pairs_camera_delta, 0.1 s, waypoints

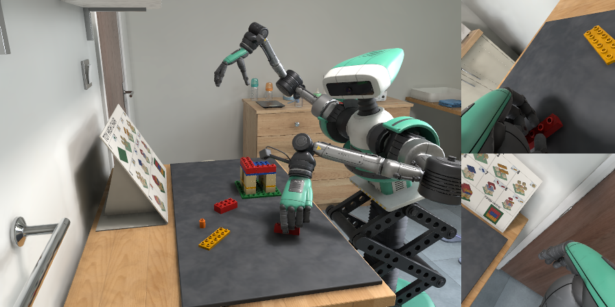R 8 -280 1441, 0 94 33, -98 6 -17, 96, tips 15 -12 123, 21 106 124, 4 106 125, -13 107 122, -28 104 102. L 147 196 929, 1 95 32, 32 -31 89, 3, tips 18 -33 106, 18 -59 108, 7 -43 69, -10 -40 61, -21 -39 55. Base. Camera 513, -1 -95 -32

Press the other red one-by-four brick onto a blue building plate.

R: position x=+0 y=+0 z=+0 rotation rx=-0.3 ry=+0.3 rz=-0.1 thumb thumb_x=+0 thumb_y=+0 thumb_z=+0 | L: position x=-3 y=-24 z=+12 rotation rx=+0.1 ry=+8.1 rz=+2.8 grip=-3 thumb thumb_x=+1 thumb_y=-18 thumb_z=-11 index index_x=+4 index_y=+16 index_z=-10 middle middle_x=+0 middle_y=+0 middle_z=-2 ring ring_x=+0 ring_y=+0 ring_z=-3 little little_x=+0 little_y=+0 little_z=-2 | base forward=+0 left=+0 turn_left=+0.0
